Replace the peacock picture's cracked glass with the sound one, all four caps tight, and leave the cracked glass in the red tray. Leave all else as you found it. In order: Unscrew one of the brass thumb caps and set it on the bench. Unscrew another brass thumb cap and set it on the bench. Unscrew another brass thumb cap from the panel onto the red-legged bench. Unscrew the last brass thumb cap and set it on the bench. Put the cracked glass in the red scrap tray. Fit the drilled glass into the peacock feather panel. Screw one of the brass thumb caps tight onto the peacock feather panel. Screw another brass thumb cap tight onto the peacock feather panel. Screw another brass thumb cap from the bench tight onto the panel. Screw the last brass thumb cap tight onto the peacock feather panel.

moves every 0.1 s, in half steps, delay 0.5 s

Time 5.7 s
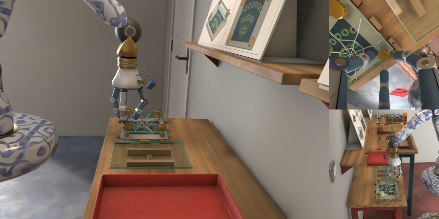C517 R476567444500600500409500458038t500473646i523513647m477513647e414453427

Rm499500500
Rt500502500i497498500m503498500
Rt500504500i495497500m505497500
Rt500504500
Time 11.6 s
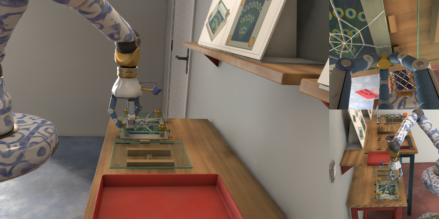C517 R476572445501600501439501421023t500480646i517510646m483510647e438476381

R500498500500618500500
R500500500498618501500
R500500500498618501500e485478539
R500498500500618500500
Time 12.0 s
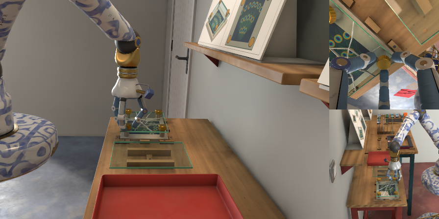C517 R476572445500600500403500475034t500475646i521512647m479512647e435470387

R500498500500620500500
R500500500500620500500
R500500500498618501500
R500498500500618500500
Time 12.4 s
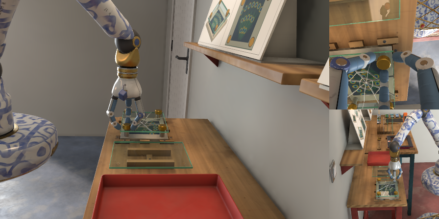C517 R476572444500600500418500558035t500474646i522513647m478513647e430463396

R500498500500618500500
R500500500500618500500
R500500500498618501500e493494522
R500500500498618501500
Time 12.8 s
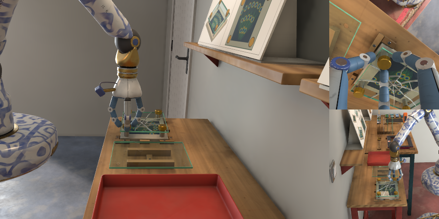C517 R476572444501600500492500600035t500474646i522513647m478513647e426459404

R499500498500620500500
R500498500500618500500
R500498500500620500500
R500500500500618500500
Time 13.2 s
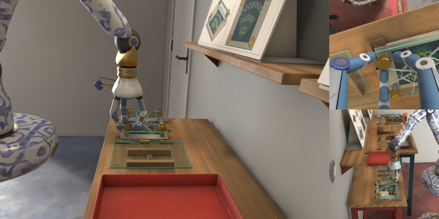C517 R476572445501600500571499570035t500474646i522513647m478513647e424456411

R500500500499618498500
R500500500497618499500
R500498500500618500500
R500498500500620500500
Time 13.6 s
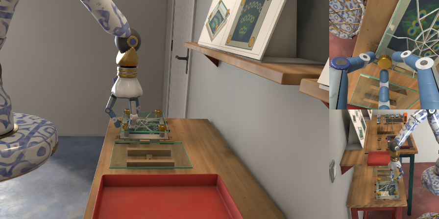C517 R476572444500600500600500501035t500474646i522513647m478513647e422455416

R500500500500620500500e496500512
R500500500500618500500
R499500498500618500500
R499500498500618500500
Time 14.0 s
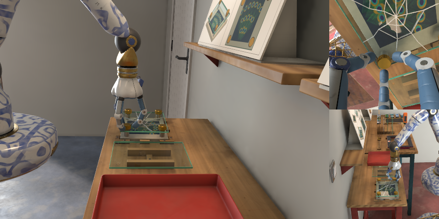C517 R476572445501600500557499418035t500474646i522513647m478513647e420455421

R500500500500618500500
R500500500498612501500
R500500500498570501500
R500500500500526500500
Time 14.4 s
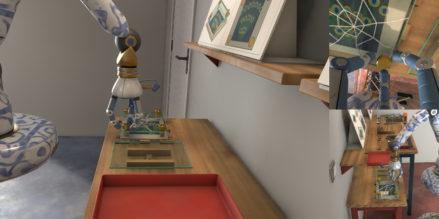C517 R476572445501600500484500401035t500474646i522513647m478513647e419455424

hold
hold
Rt500504501i496497500m505497500
hold
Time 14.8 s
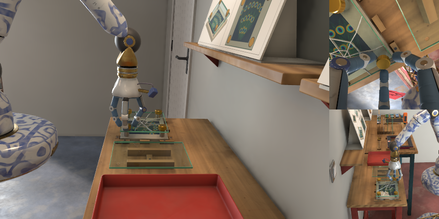C517 R476572444500600500412500453035t500474646i522513647m478513647e418455428

Rt500504500i495497500
R500500500500498500500t500506500i495497500m505497500
Rt500506500i495498500m505497500
R500500500500494500500t500505500i495497500m502499500
R500500500500472500500t500503498i496498498m505497498
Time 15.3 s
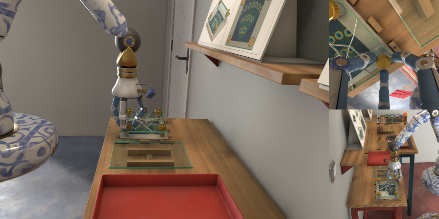C517 R476572444500600500410501457033t500475646i521512647m479512647e418455429

R500502500500446500500t500509495i489493493m512493493
R500502500500416500500t500515492i482489488m519489488
R500500500500394500500t500512494i486491491m516491491
R500498500500384500500t500513494i484490491m517491491
